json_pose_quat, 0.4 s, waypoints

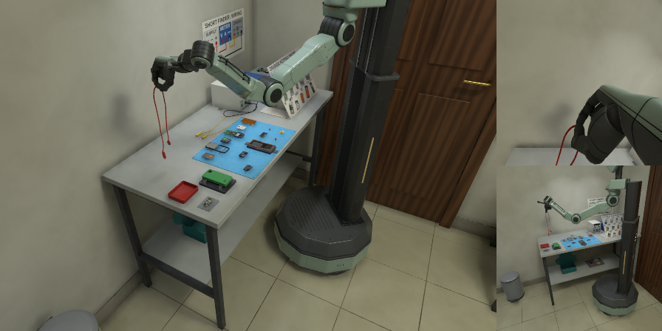R 827 158 1185, 46 -17 -87, 38 -85 37, 0, tips 23 47 129, 26 62 131, 8 54 76, -13 52 67. Base. Camera 706 1368 1668, -14 -80 -59, -98 18 -1
{"arm": {"position": [0.827, 0.158, 1.185], "rotation": [0.145, 0.938, 0.236, 0.208], "gripper": 0.000, "thumb": [0.023, 0.047, 0.129], "index": [0.026, 0.062, 0.131], "middle": [0.008, 0.054, 0.076], "ring": [-0.013, 0.052, 0.067]}, "base": [0.000, 0.000, 0.000]}

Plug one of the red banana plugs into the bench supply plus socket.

{"arm": {"position": [0.842, 0.144, 1.175], "rotation": [0.151, 0.942, 0.219, 0.203], "thumb": [0.024, 0.062, 0.120], "index": [0.028, 0.048, 0.121]}}
